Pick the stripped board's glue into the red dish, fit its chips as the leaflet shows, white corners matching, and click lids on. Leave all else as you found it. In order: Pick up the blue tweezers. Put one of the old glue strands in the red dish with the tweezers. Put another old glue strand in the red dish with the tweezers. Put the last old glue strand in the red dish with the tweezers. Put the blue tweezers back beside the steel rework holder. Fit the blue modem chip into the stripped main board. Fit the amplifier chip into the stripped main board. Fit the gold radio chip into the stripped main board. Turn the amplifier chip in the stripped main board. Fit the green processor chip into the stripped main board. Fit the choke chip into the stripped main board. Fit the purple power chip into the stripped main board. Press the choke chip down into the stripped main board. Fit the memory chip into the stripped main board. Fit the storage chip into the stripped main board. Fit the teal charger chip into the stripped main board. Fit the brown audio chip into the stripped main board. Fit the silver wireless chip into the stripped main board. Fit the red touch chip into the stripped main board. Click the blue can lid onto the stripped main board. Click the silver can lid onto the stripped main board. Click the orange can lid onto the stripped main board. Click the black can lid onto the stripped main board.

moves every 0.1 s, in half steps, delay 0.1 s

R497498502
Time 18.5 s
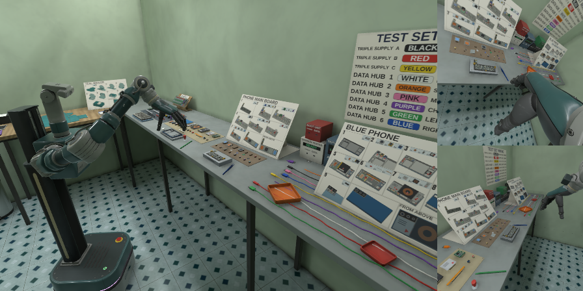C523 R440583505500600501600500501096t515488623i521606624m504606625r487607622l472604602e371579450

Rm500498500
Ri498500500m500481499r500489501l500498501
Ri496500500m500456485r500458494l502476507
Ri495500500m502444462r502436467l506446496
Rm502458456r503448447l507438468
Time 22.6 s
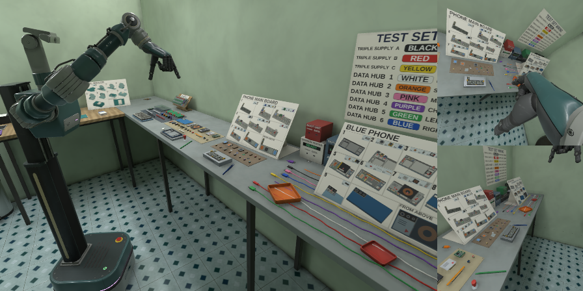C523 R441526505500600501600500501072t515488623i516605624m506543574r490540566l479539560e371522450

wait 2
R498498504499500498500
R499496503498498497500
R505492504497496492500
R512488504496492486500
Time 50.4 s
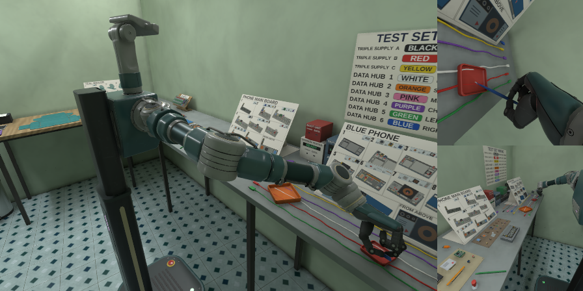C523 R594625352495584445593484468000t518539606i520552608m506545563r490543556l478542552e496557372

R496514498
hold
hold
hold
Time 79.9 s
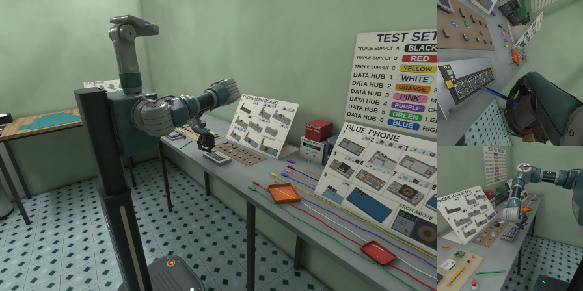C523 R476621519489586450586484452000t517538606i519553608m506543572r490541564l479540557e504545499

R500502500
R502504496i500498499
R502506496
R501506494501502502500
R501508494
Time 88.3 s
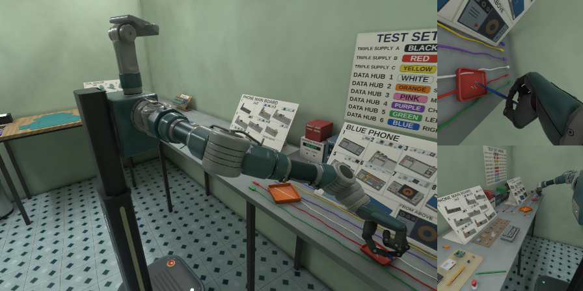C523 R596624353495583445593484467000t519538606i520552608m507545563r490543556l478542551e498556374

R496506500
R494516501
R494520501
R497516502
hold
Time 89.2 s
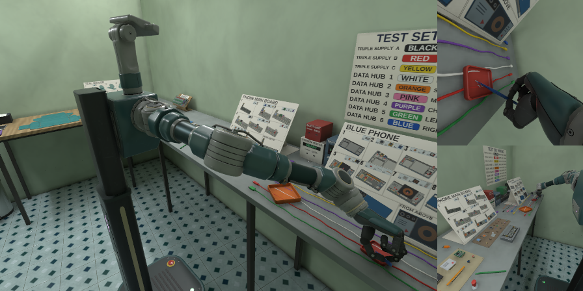C523 R596628353495583445593484467000t519538606i520552608m507545563r490543556l478542551e499556375

hold
Rt500504499i500496498
Rt500503499i500497498m500499501r500500501l501499501
Rt500502499i500498499m500499502r500499503l501499502
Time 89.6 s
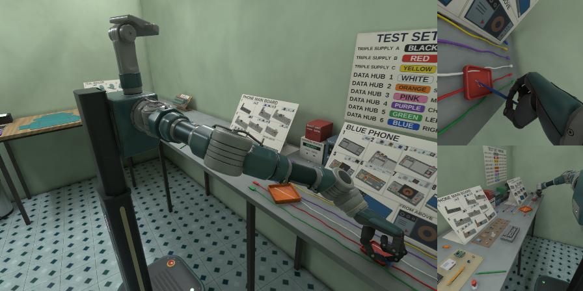C523 R596628353495583445593484467000t518538607i520552608m507545563r490543556l478542551e499556375

R497496499t500502499m500499504r500499504l501499503
R496496493m500499504r500499504l501499503
R493492488499498498500t500501499i500498499m500500504r500499503l501499503
R493480488m500500503r500499502
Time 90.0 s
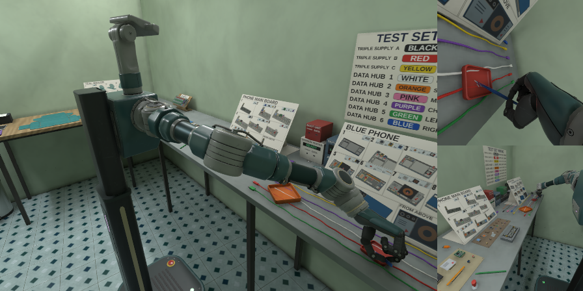C523 R596628352495583445593484467000t518538607i520552608m507544568r490541560l479540555e498556374

R494466499500496500500i500499499r500499502l500500502
R482460528502492499500m500500502r500500502
R466464554502488499500
R449474577500484500500m500500502l500499501e453512470
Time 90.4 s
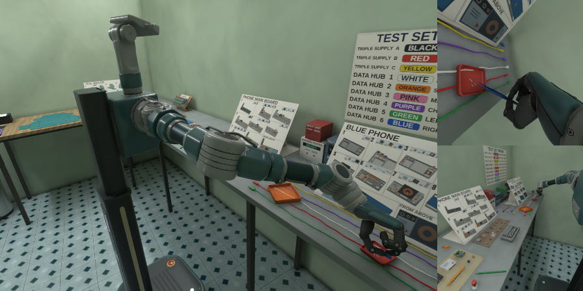C523 R593621356498584445595484472000t518537606i519552608m507544570r490541563l478540557e492557369

R442488588500484500500r500500501
R440498592500484500500
R440502592500484500500
R441500594501484502500e483506492
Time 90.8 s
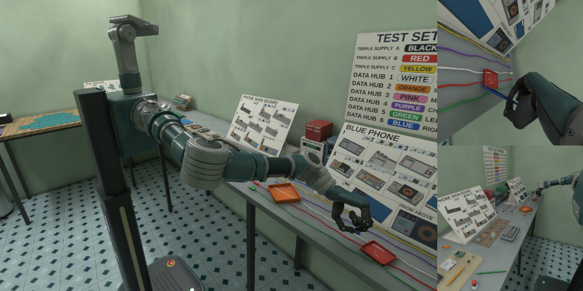C523 R582620374505583445597483483000t518537606i519552608m507544572r490541564l478539557e485558365

R439500595501484502500e486504492
R441500594503484501500e493500497
R439502595501486502500
R441500594501486502500e508502505
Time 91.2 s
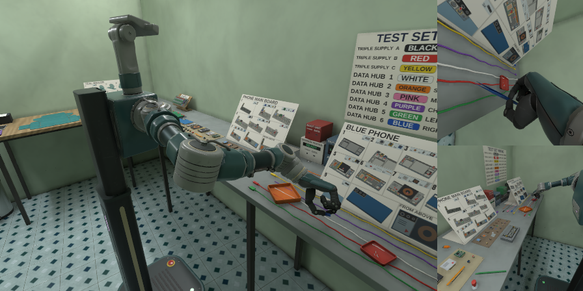C523 R570620393511584446598483494000t518537606i519552608m507544572r490541564l478539557e483558364

R442500595501484502500
R441498594500484500500
R439498595500484500500
R442498595501484502500
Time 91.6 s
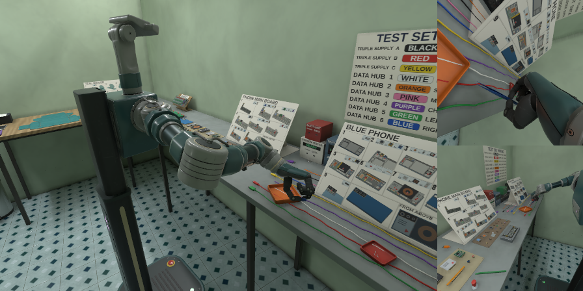C523 R559620412517584448598483505000t518537606i519552608m507544572r490541564l478539557e487558366

R442500595501484502500
R441500594501484502500
R441500594500486500500
R442498595500486500500
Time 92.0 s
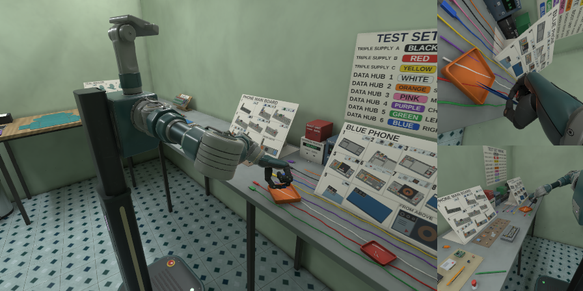C523 R548620431523584451597483516000t518537606i519552608m507544572r490541564l478539557e497556373

R442498595500484500500
R442498595501484502500e573494575
R441498594501484502500e575490590
R442498595500484500500
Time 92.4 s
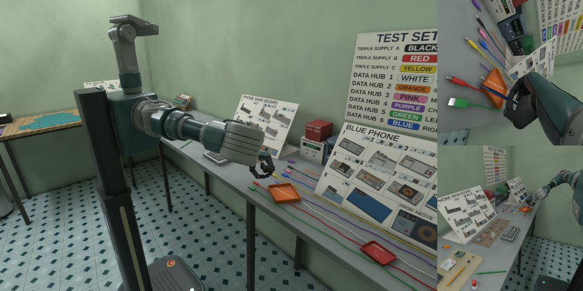C523 R536620451528584454595483527000t518537606i519552608m507544572r490541564l478539557e513555389

R442498595500484500500
R440498596501484502500
R440498596501484502500
R440500596500486500500
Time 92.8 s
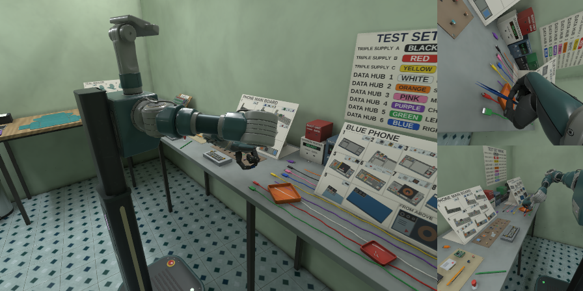C523 R525620471533585458591483537000t518537606i519552608m507544572r490541564l478539557e525556414

R440500596500486500500
R440500596500484500500
R440498596500484500500
R442498595500484500500e482390679
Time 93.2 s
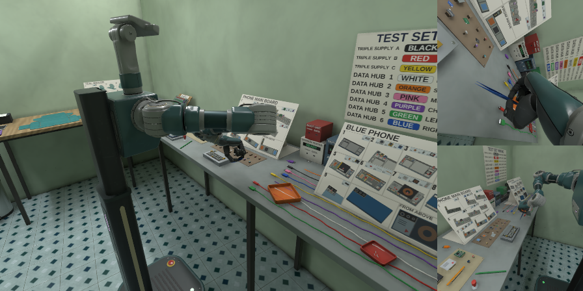C523 R513620491537585462587483547000t518537606i519552608m507544572r490541564l478539557e529555443

R442498595500484500500e459384676
R450496586500488500500e450408639
R453500572499490503500e460464591
R470500550501492502500e473484555
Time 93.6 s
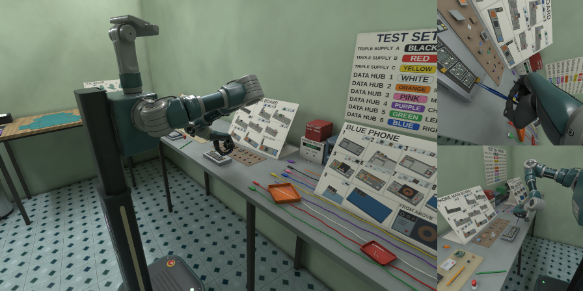C523 R503620509541585465582483555000t518537606i519552608m507544572r490541564l478539557e521538473

R479502534501494502500e486502530
R487506520500496500500
R490508511
hold
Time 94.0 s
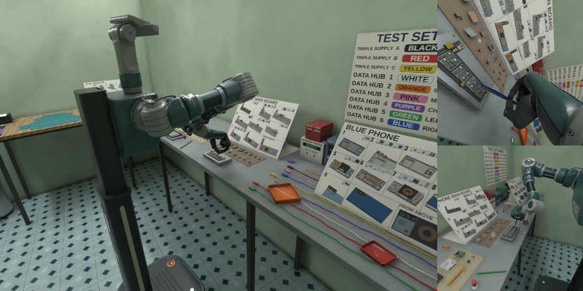C523 R500621514541585467580483557000t518537606i519552608m507544572r490541564l478539557e519539478

hold
hold
hold
R498502501
R501506502500498500500t500502500i500498499
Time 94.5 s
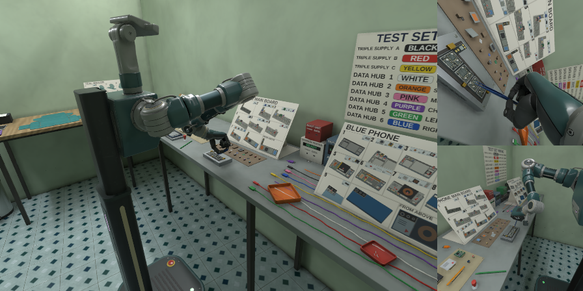C523 R500621514541585467580483557000t518537606i519552608m507544572r490541564l478539557e519539478

R503508501
R503506501502496499500
R506504501502496499500
R506504501500496500500
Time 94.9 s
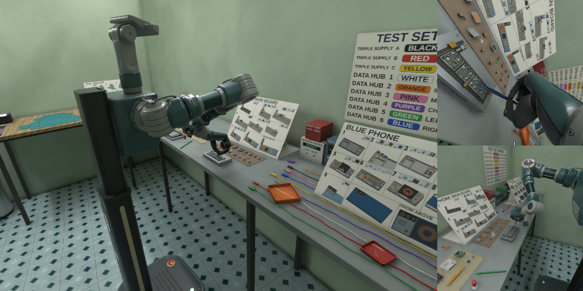C523 R501623514542585468579483559000t518537607i519552608m507544572r490541564l478539557e519539478

R503504501
R500506500
R500504500
hold
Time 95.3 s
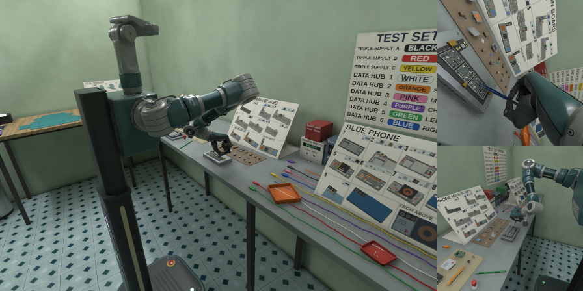C523 R502624514542585468578483560000t518537607i519552608m507544572r490541564l478539557e519540477

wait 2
Rt500503498i501497498m500500499r500500499l501501499
Rt500504498m500500498r500500498l501501498
R497500499m500500497r500500497
R499502498m500500497l500500498
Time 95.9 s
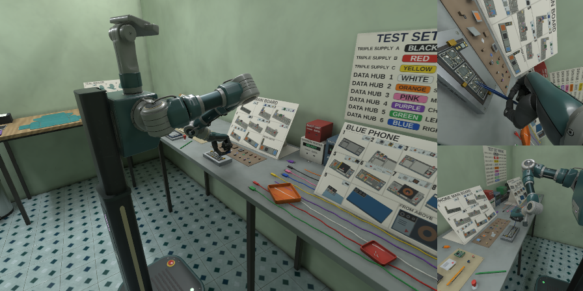C523 R503624514542585468578483560000t518538606i519552608m507544571r490541563l479540556e519540477

Rr500501498
R497500499
hold
hold
hold
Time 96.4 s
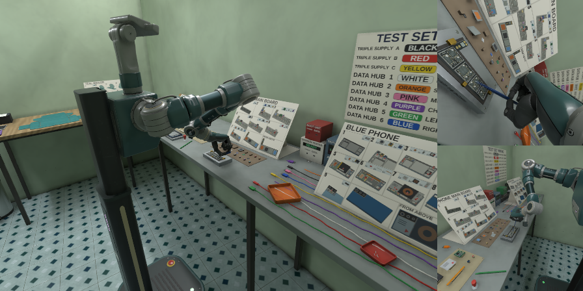C523 R503624514542585468578483560000t518538606i520552608m507544568r490542560l478540555e519540477

Rt501504498i501495498m500501498r500500499l500501499
Rt501505498m500500497r500501498l500501498
Ri500495497m500500497r500501497
Rm500500497l500501498
Rm500501498r500501498
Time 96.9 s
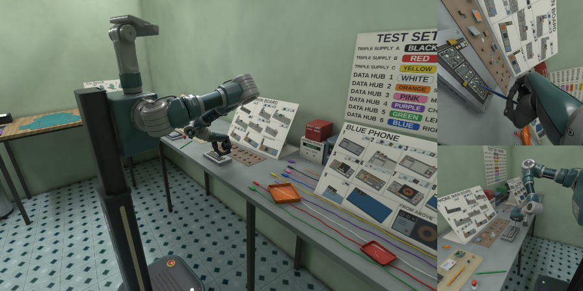C523 R503624514542585468578483560000t518538606i519552608m507544564r490542557l478541552e519540477

Rt501505497l500501499
R498496501
R497492502
R496488500
R496484500
